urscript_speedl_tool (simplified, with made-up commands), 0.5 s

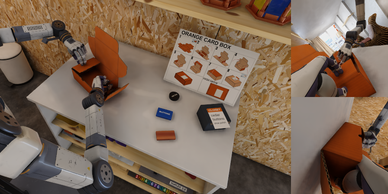R -128 772 718, 62 41 66, -73 -1 69, 0, tips 15 38 124, 23 51 126, 6 51 125, -10 43 56, -22 42 51. L -295 734 833, 41 84 -36, -61 54 58, 35, tips 15 -22 125, 23 -72 125, 6 -72 125, -10 -40 67, -21 -39 60. Base. Camera 823, 6 77 64, 100 -8 0

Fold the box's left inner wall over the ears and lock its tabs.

right: speedl(in_tool([0.000, 0.000, 0.000, 0.00, 0.00, 0.00]), a=5)
right: rq_move(254)
right: set_thumb([0.000, 0.000, 0.000])
right: set_index([0.000, 0.000, 0.000])
right: set_middle([0.000, 0.000, 0.000])
right: set_ring([0.000, 0.000, 0.000])
right: set_little([0.000, 0.000, 0.000])
left: speedl(in_tool([0.002, 0.002, 0.034, -0.65, -0.03, -0.01]), a=5)
left: rq_move(162)
left: set_thumb([0.000, 0.000, 0.000])
left: set_index([0.000, 0.000, 0.000])
left: set_middle([0.000, 0.000, 0.000])
left: set_ring([0.000, 0.000, 0.000])
left: set_little([0.000, 0.000, 0.000])
set_base([0.000, 0.000, 0.000])
